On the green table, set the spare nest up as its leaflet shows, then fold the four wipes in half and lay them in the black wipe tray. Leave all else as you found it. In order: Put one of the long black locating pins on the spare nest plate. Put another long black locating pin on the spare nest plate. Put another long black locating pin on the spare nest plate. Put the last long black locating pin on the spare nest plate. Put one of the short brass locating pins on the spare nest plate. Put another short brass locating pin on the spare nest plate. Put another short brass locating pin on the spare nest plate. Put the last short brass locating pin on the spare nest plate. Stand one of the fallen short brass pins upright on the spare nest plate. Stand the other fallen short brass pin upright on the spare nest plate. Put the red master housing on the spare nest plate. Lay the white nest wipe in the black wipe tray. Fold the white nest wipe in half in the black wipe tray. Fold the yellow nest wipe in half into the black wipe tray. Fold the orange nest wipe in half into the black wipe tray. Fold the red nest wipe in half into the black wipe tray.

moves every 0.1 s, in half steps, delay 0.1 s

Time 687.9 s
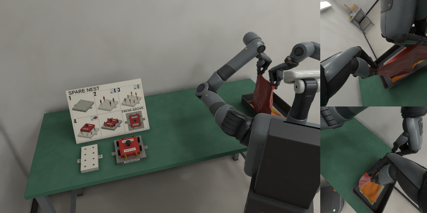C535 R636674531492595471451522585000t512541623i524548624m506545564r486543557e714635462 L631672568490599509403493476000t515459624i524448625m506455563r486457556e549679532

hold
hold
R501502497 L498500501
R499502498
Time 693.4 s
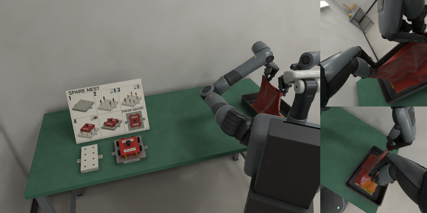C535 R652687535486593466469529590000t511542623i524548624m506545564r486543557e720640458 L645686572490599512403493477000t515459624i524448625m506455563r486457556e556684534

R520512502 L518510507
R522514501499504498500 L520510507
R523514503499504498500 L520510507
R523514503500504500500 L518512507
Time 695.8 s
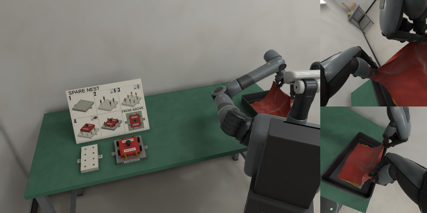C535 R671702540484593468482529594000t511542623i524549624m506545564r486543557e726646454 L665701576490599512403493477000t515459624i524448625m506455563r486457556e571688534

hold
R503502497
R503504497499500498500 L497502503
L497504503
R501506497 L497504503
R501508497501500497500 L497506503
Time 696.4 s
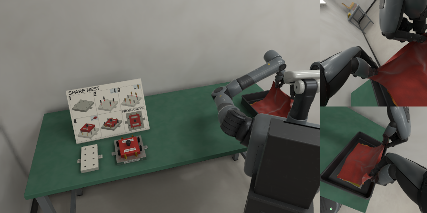C535 R672702540485593468482529594000t511542623i524549624m506545564r486543557e726646454 L665701576490599512403493477000t515459624i524448625m506455563r486457556e571688534

R500512496 L496508502
R500512496 L496508502502500499500
R498512496498500496500 L496510502
R498514496500500496500 L494512502501500497500
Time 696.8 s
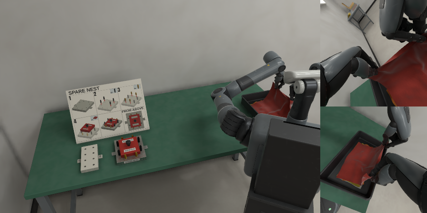C535 R671704540486594469482529594000t511542623i524549624m506545564r486543557e726646454 L665703576491599512403494477000t515459624i524448625m506455563r486457556e570689534

R497514497500500496500 L493512503
R496516495500498496500 L492512501501500497500
R495514493500498494500 L492512501
R493512494501498493500 L489512500501498497500
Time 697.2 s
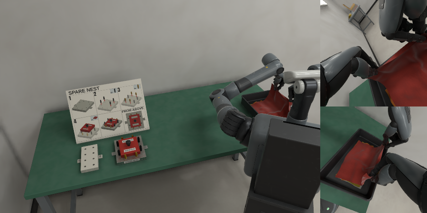C535 R671707540489594469482529594000t511542623i524549624m506545564r486543557e725646455 L664705576492599512403495477000t515459624i524448625m506455563r486457556e568692534

R491512495501496493500 L487508501
R487510495501494493500 L483508501500500496500
R484510494503494492500 L482508499502500495500
R482510493502494490500 L480506498502500495500
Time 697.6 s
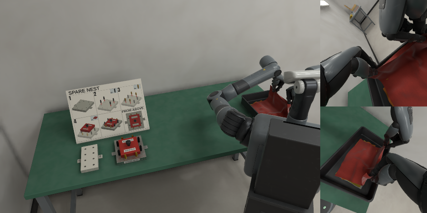C535 R668709539494595470481529594000t511542623i524549624m506545564r486543557e724645457 L661708576495599512403498476000t515459624i524448625m506455563r486457556e565694533

R481508491502492490500 L477506497500500496500
R481506491502492490500 L477506497500500496500
R479508491502492490500 L477506497500500496500
R479508491502492490500 L477506497500500496500
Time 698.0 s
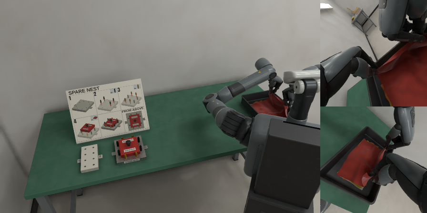C535 R664711538504596472477528593000t511542623i524549624m506545564r486543557e721643459 L657709574499599513403502477000t515459624i524448625m506455563r486457556e557698531

R479508491502492490500 L478506499500500496500
R479508491504492490500 L480506498500500496500e470504491
R482510493505492491500 L480508498500500496500
R483510492503492492500 L480510498500498496500
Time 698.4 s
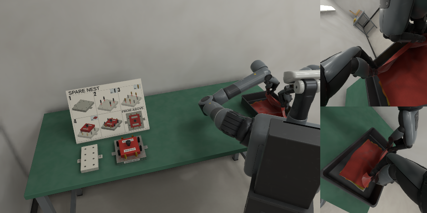C535 R660712537511596475474527593000t511542623i524549624m506545564r486543557e719642461 L653711573502599513403505477000t515459624i524448625m506455563r486457556e553699530

R483510492503492492500e483486507 L481510497500500496500
R482510493503492492500e483486507 L480510500500500496500
R482512493505492491500 L480510498500500496500
R482512493505494491500 L480510498500500496500
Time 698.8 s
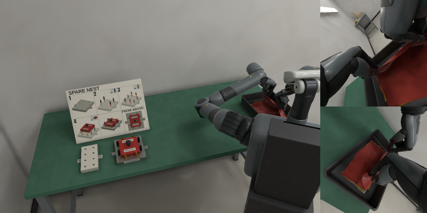C535 R656715536519596479469526592000t511542623i524549624m506545564r486543557e715639463 L648713572506599513403509476000t515459624i524448625m506455563r486457556e546702527

R483510492505494491500 L482510499498500496500
R483512492505492491500 L482512499498500496500
R483512492505492491500 L482512499500500496500
R484512494505494491500 L482512499500500496500
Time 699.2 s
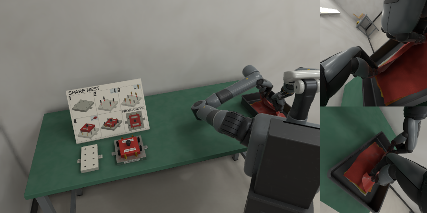C535 R653717535525595483467525591000t511543623i524549624m506545564r486543557e713638465 L645715572508599512403511477000t515459624i524448625m506455563r486457556e543703525

R484512494505492491500 L483512496498500496500
R486514493505492491500 L484512498498500496500
R489514494505494491500 L487512499500500496500
R489512494503494492500 L487512499500500496500
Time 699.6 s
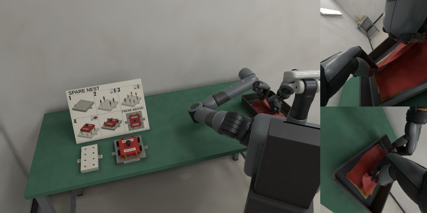C535 R649720534533594489463523590000t511543623i524549624m506545564r486543557e708636467 L641718571512599512404514477000t515459624i524448625m506455563r486457556e538705521

R489512494504494494500 L487512499
R489510494506494493500 L488512498501500497500
R491510493504494494500 L491508499501500497500
R493510494505496496500 L491508499499500498500
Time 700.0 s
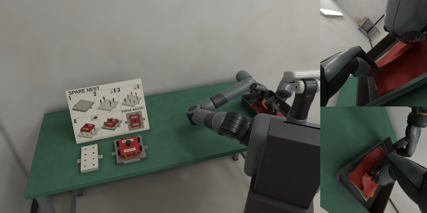C535 R647722533537593493460522589000t511543623i524549624m506545564r486543557e706636468 L639721570514598512404516477000t515459624i524448625m506455563r486457556e535707520

R494508496505496496500 L492508501499500498500
R494508496 L494508500501500497500
R496508495501498497500 L494506500
R497506497503498497500 L496504502
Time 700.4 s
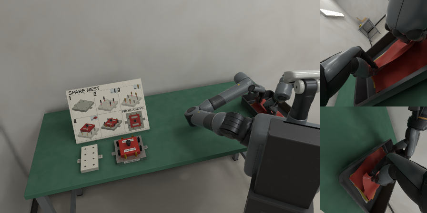C535 R645723533540592497458521588000t511543623i524549624m506545564r486543557e704635470 L638723570516598512404518477000t515459624i524448625m506455563r486457556e533708518

R499504498503498497500 L496504502
R499504498 L496502502499500498500
L498500501
hold
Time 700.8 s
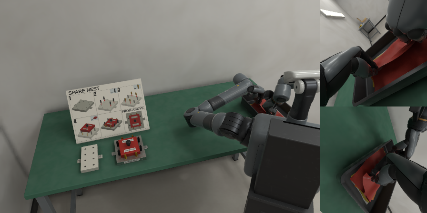C535 R645724533542591499458521588000t511543623i524549624m506545564r486543557e703635470 L637724570517598511405519477000t515459624i524448625m506455563r486457556e533708517

R501500497
hold
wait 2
R501502497 L498500501
R501502497500498500500 L498502501
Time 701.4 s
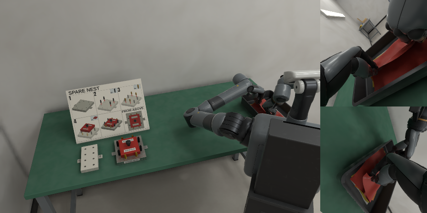C535 R645724533542591499458521588000t511543623i524549624m506545564r486543557e703635470 L637724570517598511405519477000t515459624i524448625m506455563r486457556e532708517

R499504498 L498504501499500503500
R499506498501498502500 L496504502
R499506498500498504500 L496504502497500503500
R500506496500498504500 L496506500
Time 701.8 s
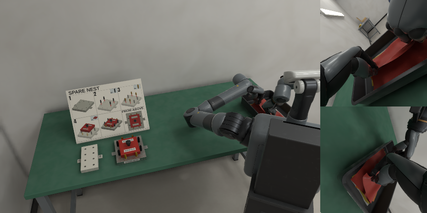C535 R644725533540592500456520587000t511543623i524549624m506545564r486543557e704635470 L636725570515598510404517477000t515459624i524448625m506455563r486457556e532708517

R498506496502498504500 L496508500497500503500
R498506496502498504500 L494508500497500503500
R498506496500498504500 L494506502497500503500
R498508496500498504500 L494508502497500503500
